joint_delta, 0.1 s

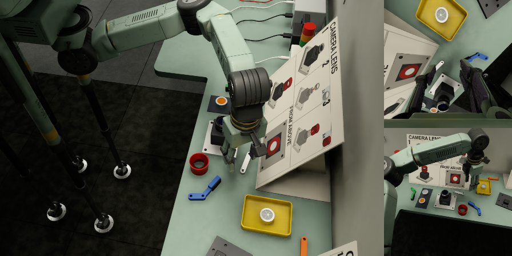R joints -20 105 81 86 75 99 -11, 728 -233 119, 1 -1 -100, -84 -54 0, 54. Torso joints 578. Base. Camera 735 -716 866, -15 59 -80, 98 20 -4

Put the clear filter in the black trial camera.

R416509477562472512389500 B500500500
